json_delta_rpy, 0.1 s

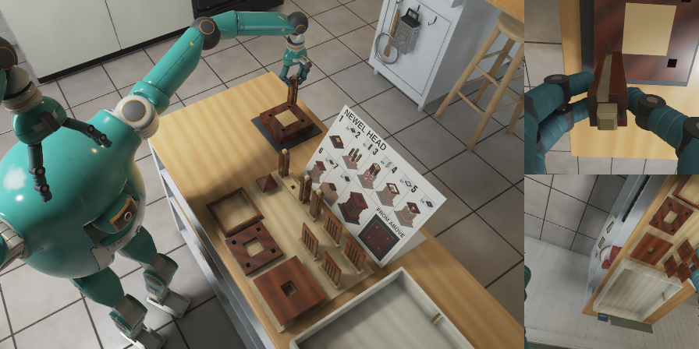R 209 -54 566, 26 0 -96, 0 100 0, 126, tips 0 -75 146, 12 74 147, -12 74 147. L 272 772 177, 1 -1 -100, -47 -88 0, 19, tips 0 16 145, 12 -21 146, -12 -19 146. Base. Camera 763 -301 1194, -30 52 -80, 87 50 0

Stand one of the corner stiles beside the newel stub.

{"left": {"position": {"x": -1.7, "y": -0.9, "z": -0.3}, "rotation": {"roll": 0.0, "pitch": 0.0, "yaw": -0.5}, "grip": 0.04}}
